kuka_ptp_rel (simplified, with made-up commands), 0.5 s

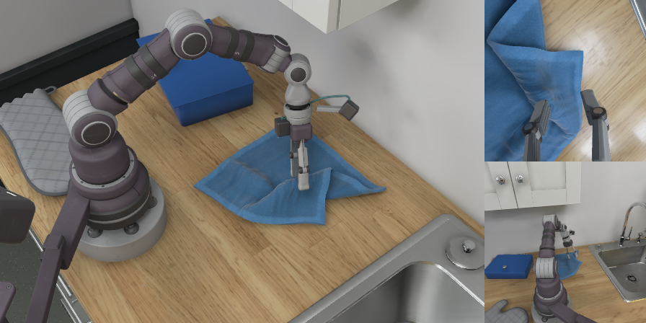R joints -33 52 -6 76 24 54 -12, 307 86 78, 9 -31 -95, 36 -87 32, 35. Camera 352 -636 902, -13 66 -74, 99 16 -3

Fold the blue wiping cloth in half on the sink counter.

PTP_REL {A1 15.46, A2 0.90, A3 2.27, A4 -3.40, A5 -16.71, A6 0.11, A7 -14.44}
